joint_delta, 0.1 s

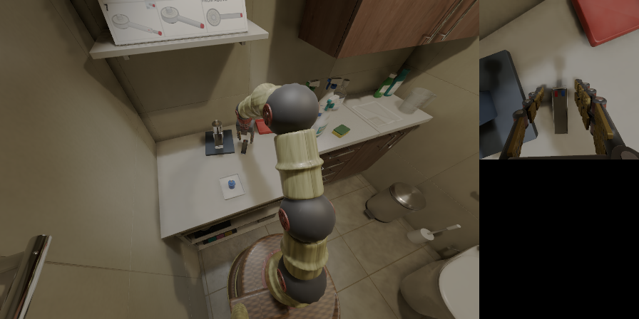R joints -2 28 10 92 -13 34 -146, 736 -11 51, 29 -12 -95, -38 -92 0, 60. Torso joints 108. Base. Camera 53 176 752, 60 -13 -79, -21 -98 0

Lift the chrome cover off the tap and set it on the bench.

R483449500532478488519527
